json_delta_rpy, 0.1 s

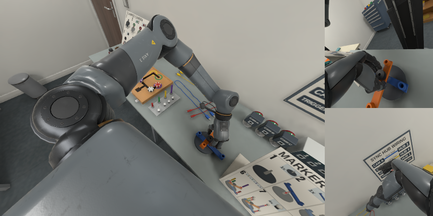R 494 -276 500, 59 67 -45, 70 -70 -12, 96, tips 17 -13 122, 29 106 123, 6 107 125, -18 107 121. L 390 -52 86, 1 1 -100, 78 63 1, 37, tips 17 -20 123, 26 -73 125, 6 -73 125, -13 -40 66. Base. Head 37 57. Camera 106 42 637, 43 33 -84, 61 -79 0

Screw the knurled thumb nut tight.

{"left": {"position": {"x": 0.4, "y": -1.0, "z": 0.2}, "rotation": {"roll": 0.2, "pitch": -0.3, "yaw": 11.3}}}
